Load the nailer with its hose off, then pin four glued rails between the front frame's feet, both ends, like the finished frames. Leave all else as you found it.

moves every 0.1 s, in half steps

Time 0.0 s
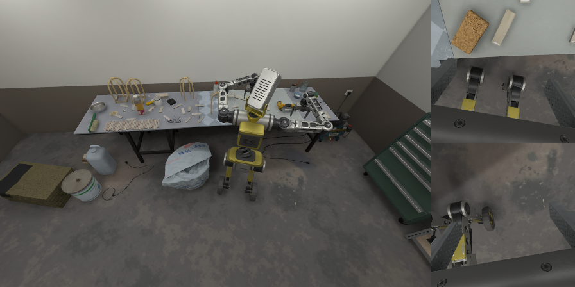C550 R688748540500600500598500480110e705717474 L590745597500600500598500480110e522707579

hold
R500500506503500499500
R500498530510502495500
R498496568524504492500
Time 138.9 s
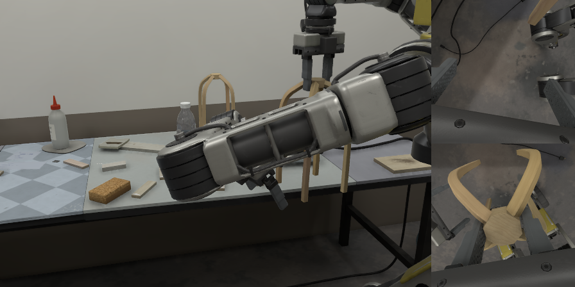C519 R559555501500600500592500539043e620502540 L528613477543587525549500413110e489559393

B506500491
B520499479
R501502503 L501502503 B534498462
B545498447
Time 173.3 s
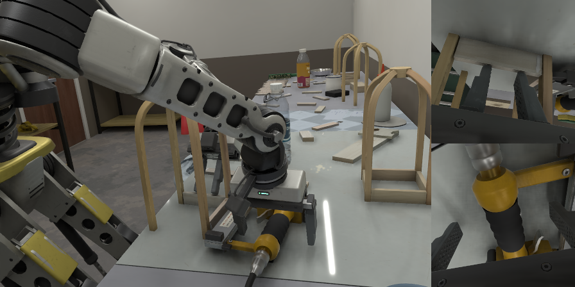C517 R518585385511596524408500540110e461494339 L487580425475576440592499461030e471516519

R496500502500500500460
R494500504500500500460
R496502502500500500460
R498502500500500500460
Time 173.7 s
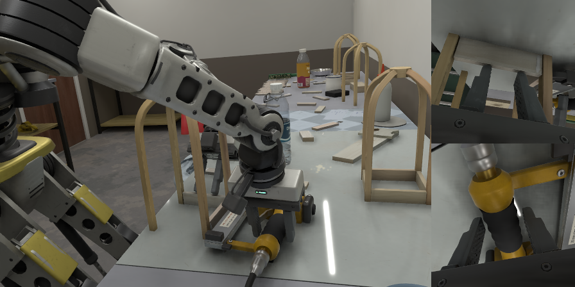C517 R518585386511597524409500540037e461493339 L487580425475576440592499461030e471516520

R498502500500500500463
hold
R500502504
R502502506
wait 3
R504502508
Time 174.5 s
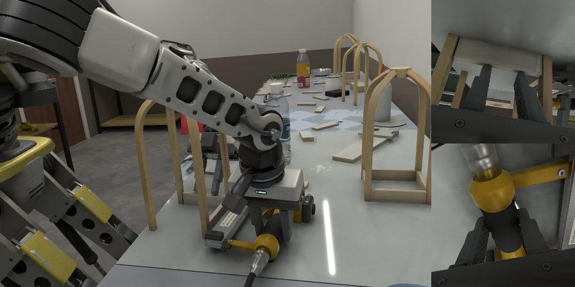C517 R518585386511597524409500541037e461493339 L487580425475576440592499461030e471516520

R504502510
hold
R502502506500500500540
R502502504500500500540 L496512504
R502502504500500500540
R502502504500500500540
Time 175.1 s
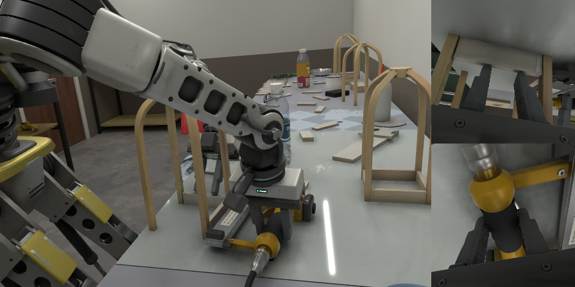C517 R518585387511597523409500540037e462494340 L487580425475576440592499461030e471516520

R502502504500500500540
R502502502500500500540
R500500500500500500533
hold
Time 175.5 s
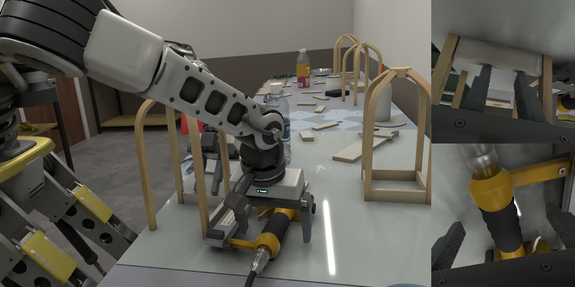C517 R518586387511597524408500540110e462494340 L487580425475576440592499461030e471516520

hold
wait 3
R502500502502498500500
R510500512508496496500 L498510504
R516500526516494492500 L500510502
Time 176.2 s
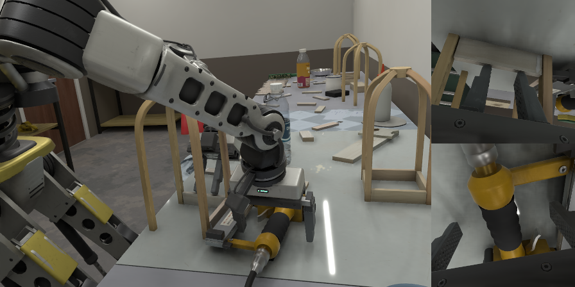C517 R519585388511596526408500539110e462495340 L487580425475576440592499461030e471516520

R520500534520494490500 L502510502
R520500534520492490500 L504510502
R520500534522492490500
R520498534522492490500
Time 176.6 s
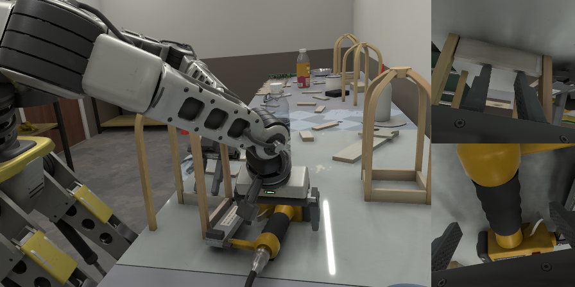C517 R523585396516590541406502534110e461500340 L487580425474576440592500461030e471516519

R520498532520494490500e496524504
R516500528516494490500e500520506
R510500516510496494500
hold
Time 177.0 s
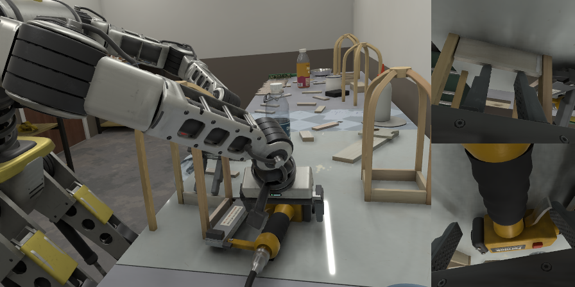C517 R526585401520583552405504530110e460505341 L487580425474576440592500460030e471516519

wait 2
R500502500
hold
R500504502
hold
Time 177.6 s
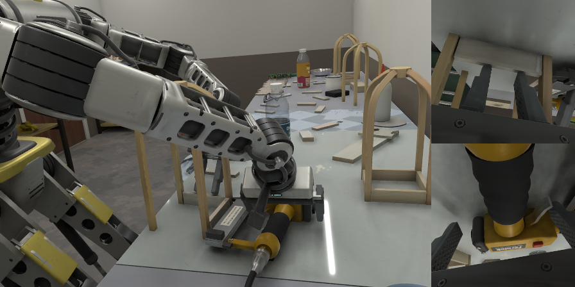C517 R526585401520583552405504530110e460505341 L487580425474576441592500460030e471516519

hold
hold
R500500504 L504510500
R498500508500500500481
R500500506500498500500 L506510500
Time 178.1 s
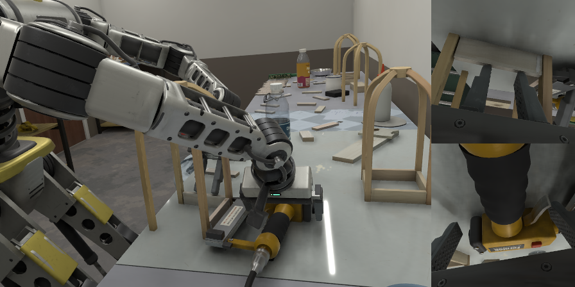C517 R526585402520583552405504530101e460505341 L487580425474576441592500460030e471516519

R500500502500496500477
R498500502
R494502506500494502500
hold
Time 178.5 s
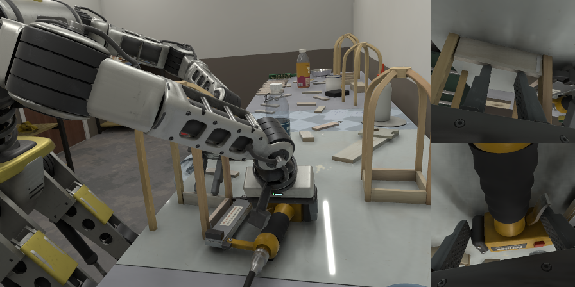C517 R527585402520583552405504530086e461505342 L487580425474576441592501460030e471516519

hold
R494500504502500502490 L504510502
R494500504502504502510 L502510502
R496500506502504500505 L502500504
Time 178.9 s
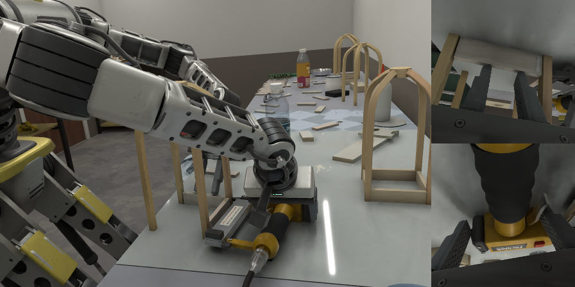C517 R527585402520583552405504531085e461505341 L487580425474576441592500460030e471516519

R496496506500502500525 L504490512
R500474498 L514476532
R500450496500496500500 L526468556502500498540
R500436494494484500500 L534474586510500496540
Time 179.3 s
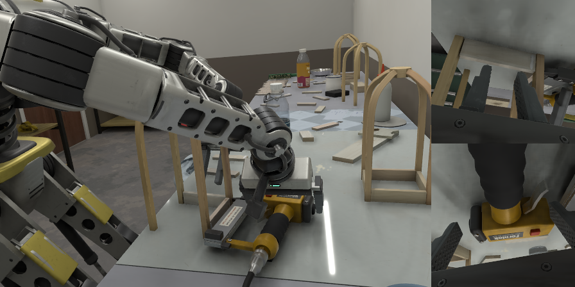C517 R526579402520583552405504530110e460502340 L490576432475577441592500461030e470513524

R498434492484470498500 L536482608522500490540
R496434492476456494500e518448512 L530498616540500482540
R492436492470444494460 L522512614556500476540
R494436490466440494500 L518516614562500474500e506440512
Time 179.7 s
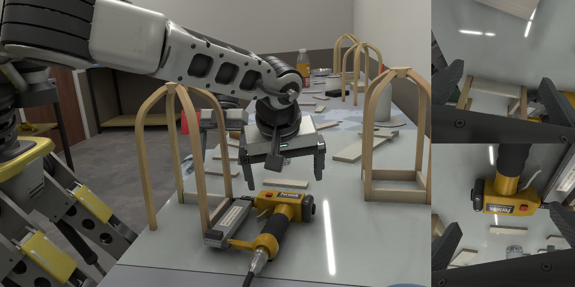C517 R525565400509590542400510499104e463491341 L496575456485592465592500461109e469502534

R494436488464438494500 L518514616564500474500
R496436488466438494500 L520512616564500474500
R496436488466438494500 L520510614564500472500
R494436490468438492500 L518508610562500472500
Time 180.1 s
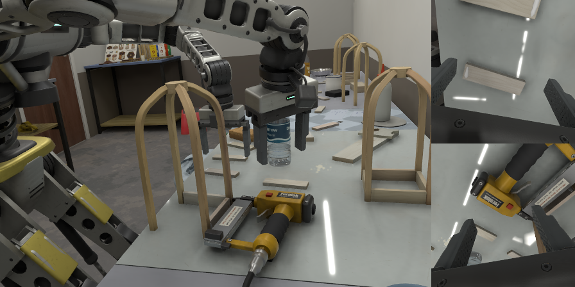C517 R524551398499598519413508452070e467481348 L500578480505599511592500461110e470494534

R490436494472436492500 L516504602558500474500
R482436500478434494500e498450514 L512502580546500480500
R474436506484432496500 L508502556534500486500e510494484
R462436512492430498500 L504500530518500494500
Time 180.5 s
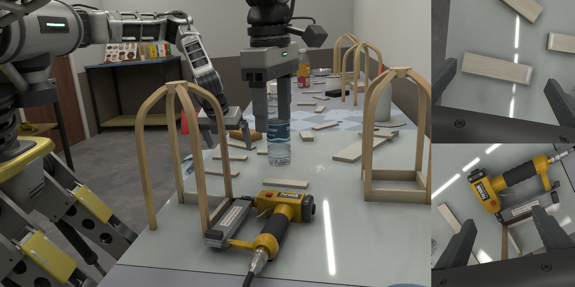C517 R520537398500600501446501416070e466471350 L503578498519588543592500461110e471492532

R456438514498430500500 L502500508506500498500
R454438516500430500500 L500502500
R454440518500430500500
R452442520500430500500 L500500500
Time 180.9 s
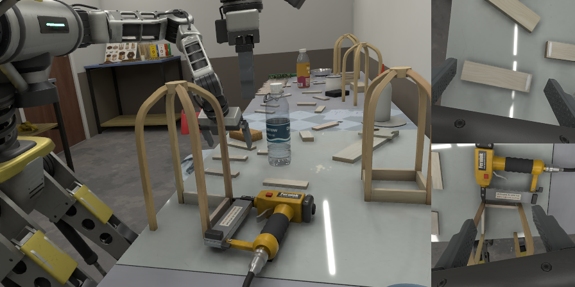C517 R511524401501600500496500400070e463466347 L503578499520587546592500461110e472492531

R450448520500428502500e486476492
R446460522500428502500e488478494
R442474526500430500500
R436490528500430500500
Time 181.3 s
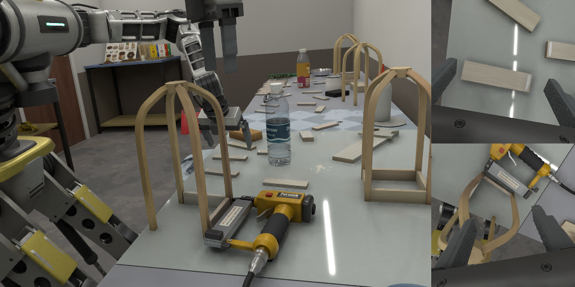C517 R499515406501600500548500412070e460462345 L503578499520587546592500461110e472491531

R432502530500430500500
R434506530500434502500
R438506528500438502500e500498502
R450506522500450500500
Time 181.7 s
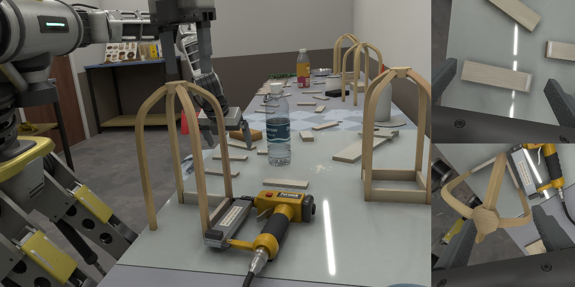C517 R485515412500600500584500446070e460462344 L503578499520587546592500461110e472492531

R466504516500466500500
R484502508500482502500
hold
R500500500500500500500
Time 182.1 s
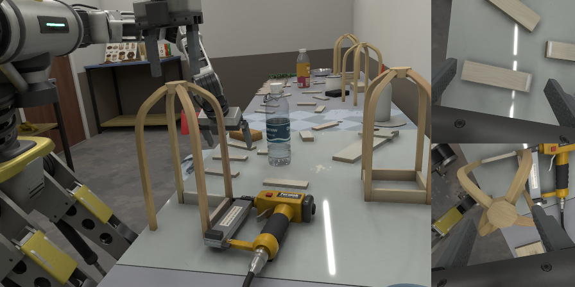C517 R480516414500600500592500461070e460462345 L503578499520587546592500461110e472492531

hold
R500504500 L498504500
R498520500 L496522502
R496540500 L494540502
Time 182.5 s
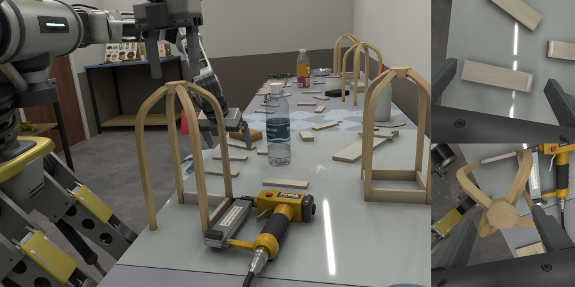C517 R480517414500600500592500460070e460463345 L503580500520587546592500461110e472493531

R498546500 L496542502
R500542500500502500460 L498534500
R500524498500500500460 L500518500
R500508500500500500460
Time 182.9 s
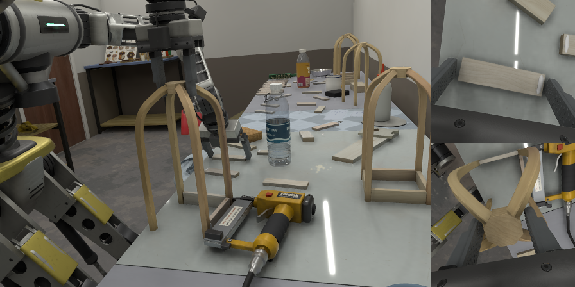C517 R480526414500600500592500460044e462467344 L502587500520587546592500461110e472497530

R500500500500500500460 L500500500
R500500500500500500490 L500500500500500500460
R500500500500500500490 L500500500500500500460
R500500500500500500490 L500500500500500500460
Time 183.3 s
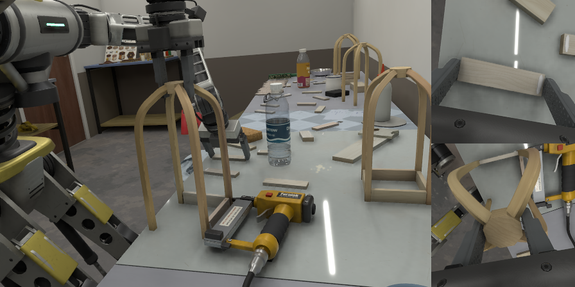C517 R480526414500600500592500460043e462467344 L502587500520587546592500461103e472497530

L500500500500500500490
L500500500500500500490
L500500500500500500490
R498498500
R486490498500506500500
R472480494500512500500 L500496498
R464482488500524500500 L500474496498500502500
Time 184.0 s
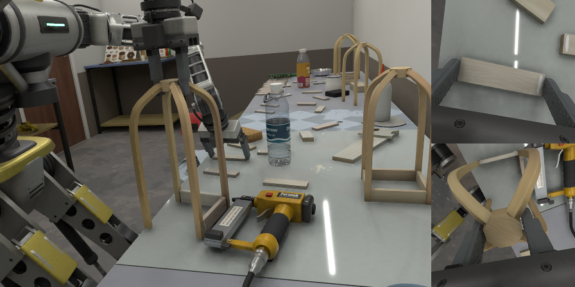C517 R477524413500600500590500456043e461466343 L502587500520587546592500461103e472497530

R464488484500534500500e480482482 L498452486490500504500
R472494488500546500500e482482486 L490456458470500514500
R484496494500554500500e490488494 L482476430452500522500
R496500498500560500500e494490498 L478490412442500528500
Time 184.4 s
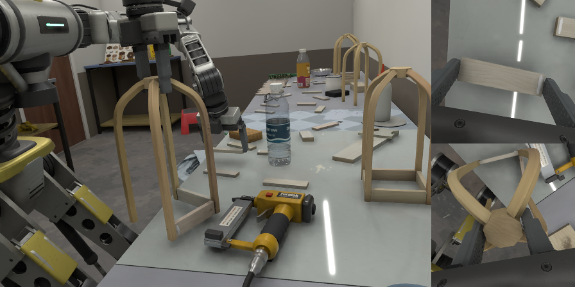C517 R471522411500600500571500430043e457463340 L500579491511596527592500461103e470492535

R500500500500564500500 L476496402436502530500
R500500500500564500500 L474498398434502528500
R500498500500564500500 L474496398436500528500
R500500500500566500500 L474496398436500530500
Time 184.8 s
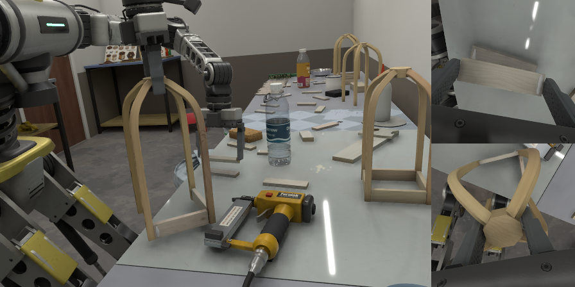C517 R471522411500600500531500405043e456461340 L495578470490598481591501460103e467497538

R500500500500566500500e494484502 L476498400436500528500
R500498500500564500500 L476500402434500528500
R500498500500564500500 L476502406436500528500
R500500496500560500500 L478510412438500528500
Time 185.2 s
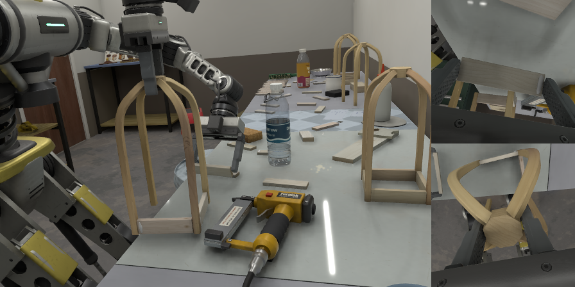C517 R471522411500600500483500402043e455458341 L490578449472574439591501459103e464512536

R502502492500556500500 L480518420444500524500
R502502492500544500500e490488494 L478522434464500514500
R500500494500532498500 L478522448484500506500
R500500496500518498500 L486514470
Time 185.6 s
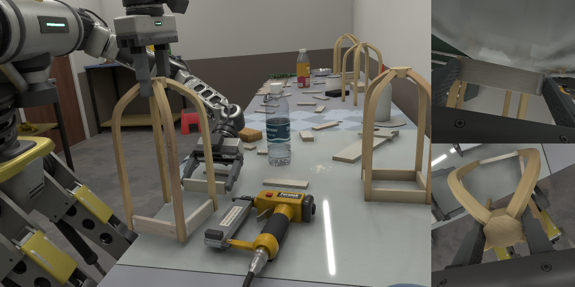C517 R471522409500600500451500413043e454456340 L486582434464550421591500459103e462526527

hold
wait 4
R500498500
hold
hold
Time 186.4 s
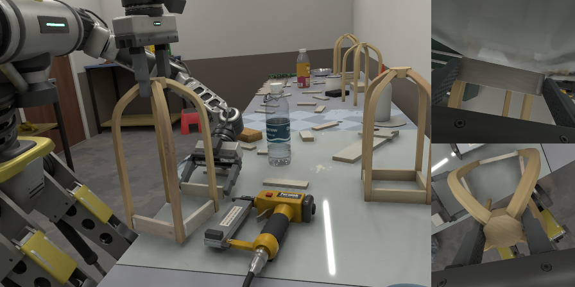C517 R471522409500600500449500414043e453456340 L485583433464550421591500459103e462526527

R500498498
hold
hold
L498506490
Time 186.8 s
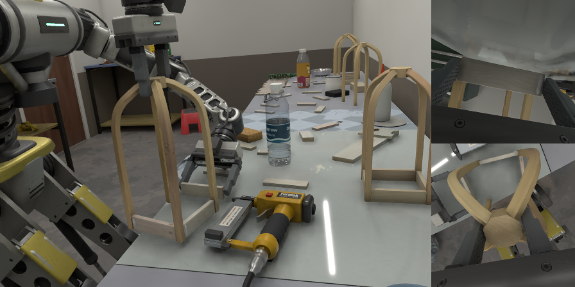C517 R471522409500600500449500414043e453456340 L485583433464550421591500459103e462526527

L494512480
L492516482
L496516490
L498512496
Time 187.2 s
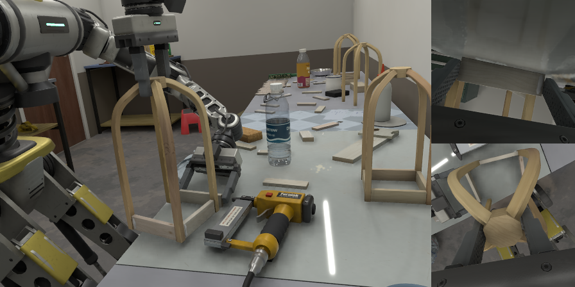C517 R471522409500600500449500414043e453456340 L484586430464550421591500459103e462528524

L500504498500500500510
hold
hold
hold
L500496502
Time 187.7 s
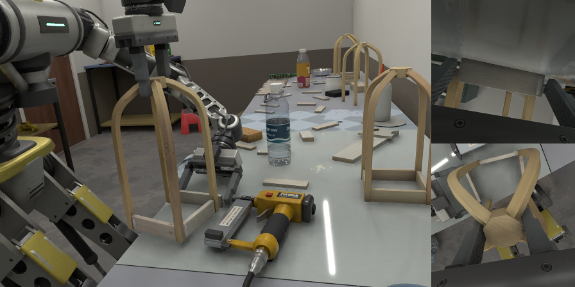C517 R471522409500600500449500414043e453456340 L484586429464550421591500459110e462529523

L508482514504500498500
L516468524510500496500
L518466508526500488500e532440510
L514472482540500482500e550422486
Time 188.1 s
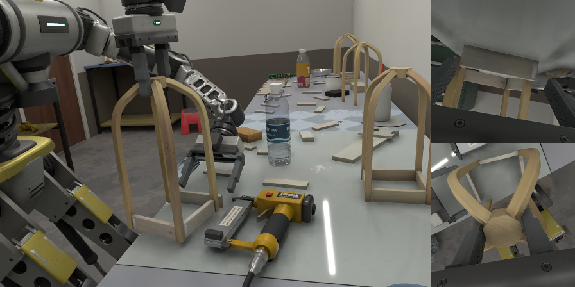C517 R471522409500600500449500414043e453456340 L487580431468562429591500459110e465522526

L510478476538500482500
L506484482530500486460
L504492492516500492460
L502496496504500498460
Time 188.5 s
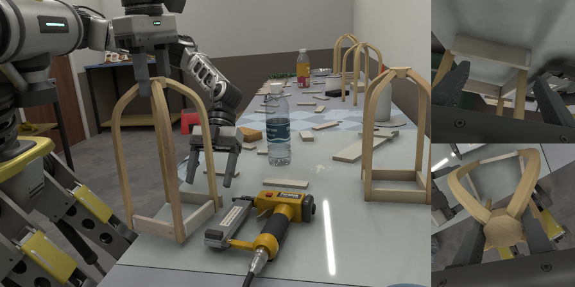C517 R471522409500600500449500414043e453456340 L488577428474577441591500459070e473510521

L500500500500500500460
L500500500500500500460
hold
hold
hold
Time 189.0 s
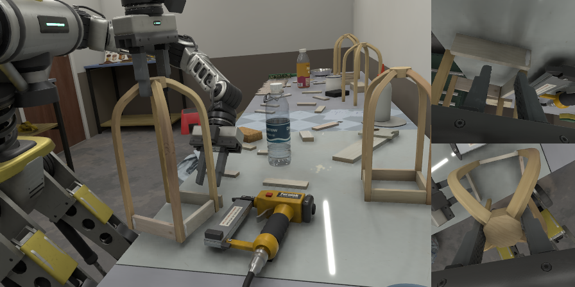C517 R471522409500600500449500414043e453456340 L488577428474577441591500459030e473510521

R506500516
R510500530
R514500532 L500500500
R516500524
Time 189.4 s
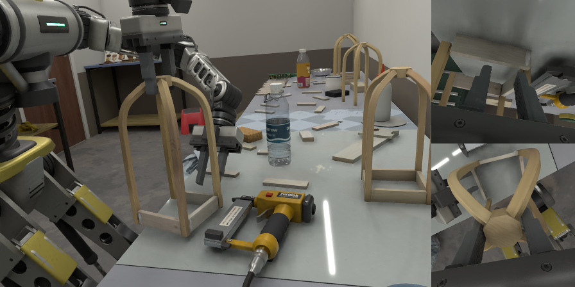C517 R473522414500600500449500414043e457455344 L488577428474577441591500459030e473510521

R516500512
R514498502500496500500
R510498498500494500500
R508500500500492500500
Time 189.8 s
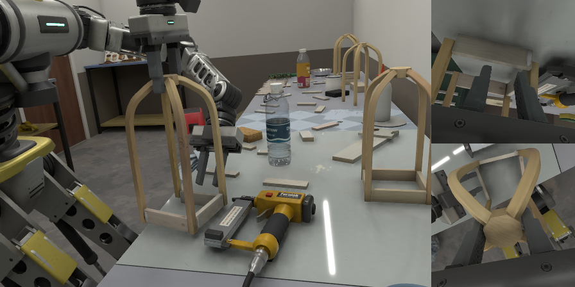C517 R476522415500600500451500413043e458456346 L488577428474577441591500459030e473510521

R506500500500492500500
R506500500500492500500
R508500500500492500500
R508502502500492500500
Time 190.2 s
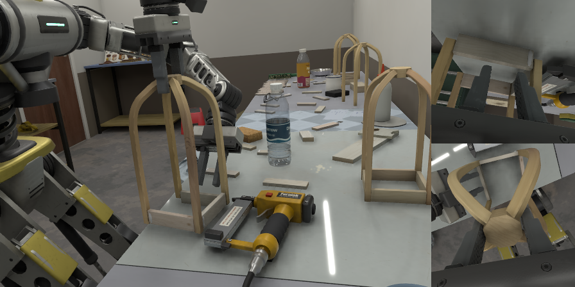C517 R478523415500600500457500410043e459457346 L488577428474577441591500459030e473510521

R508504500500494500500
R508508496
R508512496 L496506492
R506514498 L492512484
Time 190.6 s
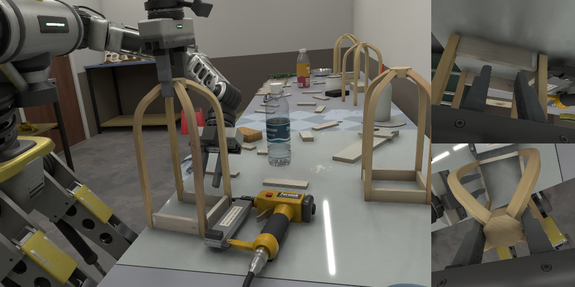C517 R479525415500600500459500409043e459458346 L488578427474577441591500459030e473510521

L492514486
R500502500500500500527 L496514494
L500514498500502500500
L502514502
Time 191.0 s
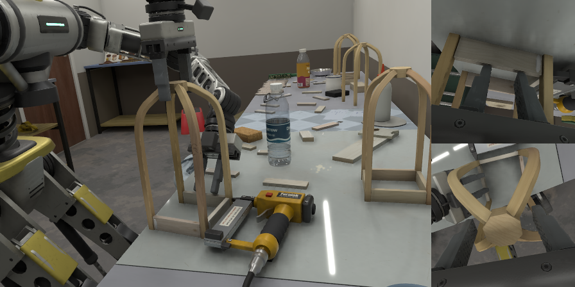C517 R479525415500600500459500409070e460459346 L487580425473576441591500458030e473512519

hold
R500496500
R500474500 L500512502
R506448498502504500540
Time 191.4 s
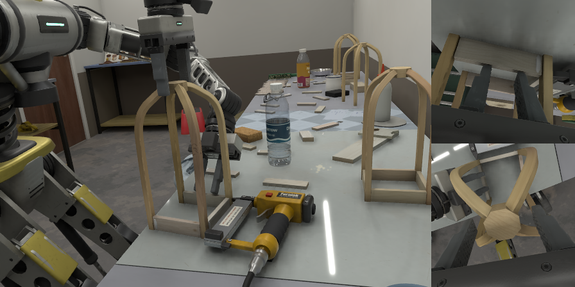C517 R479521415500600500458500409076e459458346 L487580425473576441591500458030e473512519

R530448488508522500500 L502512502
R554460478518542500500e476496472
R572478470524556500500 L504512500
R582490468526562498500 L506512500
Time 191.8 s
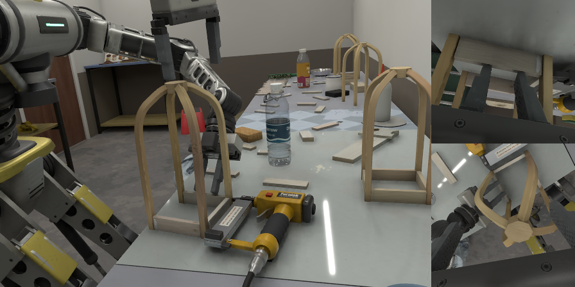C517 R491514410503599514431512428110e455457341 L487580425472576441591500458030e473513518

R586508468526564500500
R586524468528564502500
R584550470528562506500
R582574472530560508500e506548484
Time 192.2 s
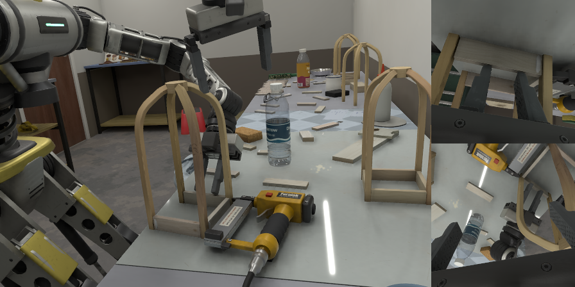C517 R509521404510595531406519471110e454465335 L487580425472576441591500458030e473513518

R578592476530556510500e510552490
R570600478528552510500
R558610484526546510500
R544616492522538510500
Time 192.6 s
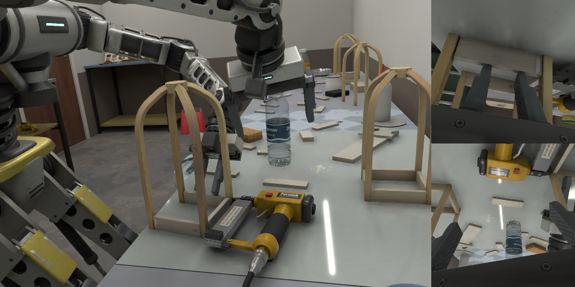C517 R523543399517588545401513511110e456478334 L487580425472576441591500457030e473513518

R526622500518530510500e518564512
R514624508516524508500e514564514
R506618510514520506500e510568514
R502608508510516504500e506564514
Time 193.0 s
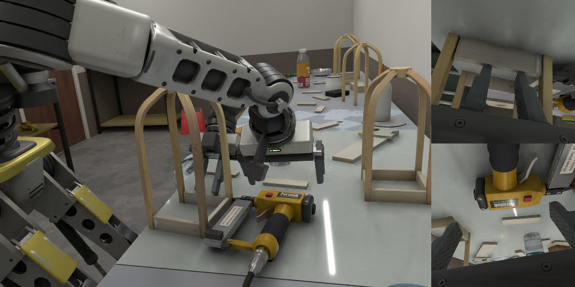C517 R526569400520584551404505529110e459492337 L487580425472576441591500457030e473513518

R502584504506508502500e506550516
R500566502
R502552500500502500500
R500544500
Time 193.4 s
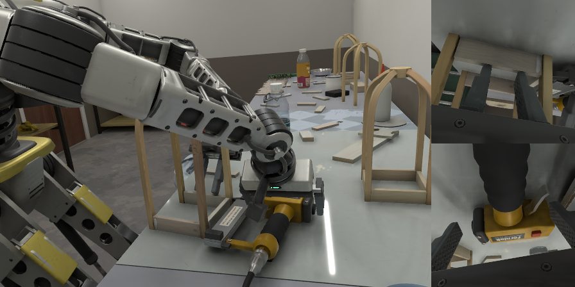C517 R526582401520583552405503532110e460502340 L487580425472576441591500457030e473513518

R502526500500500500500
hold
hold
hold
R498502504
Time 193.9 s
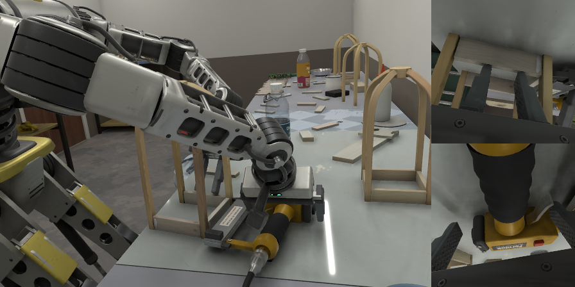C517 R526584401520583552405504532110e460504341 L487580425472576441591500457030e473513518

R496502508500500500481 L506512500
R496502506500498500500
R498502502500496500474
hold
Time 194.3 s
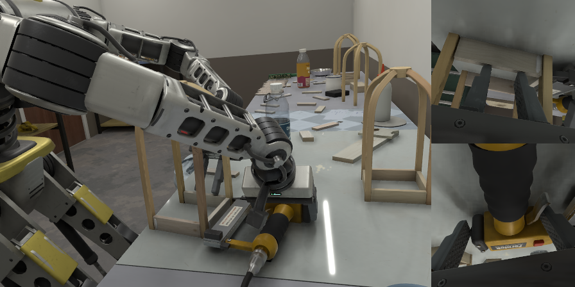C517 R526584401521583552405504531086e461504341 L487580425472576441590500457030e473513518

R494502506500494502500
hold
hold
R494502504502500502490 L504512502
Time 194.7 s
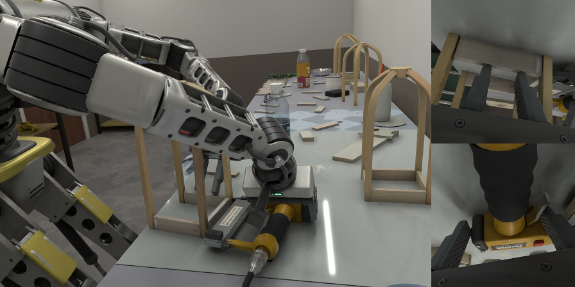C517 R526585401520583552405504531086e461504341 L487580425472576441590500457030e473513518

R494502506502504502510 L502510502
R494502506502504502505 L502500506
R496498504500502500521 L506490512
R500476500500500500500 L516476534
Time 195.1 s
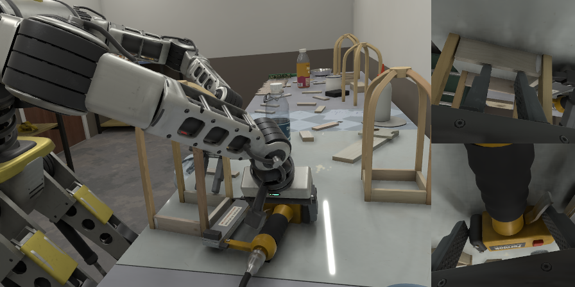C517 R526585402521583552406504533105e461503341 L488580427473576442591500458030e473512519

R500450496498496500500 L528466560502500498540
R498436492492486500500 L538472592508502494540
R498432492486472498500e506452498 L540484614516504486540e482456560
R496434492476456496500e516450512 L536498626528508476540
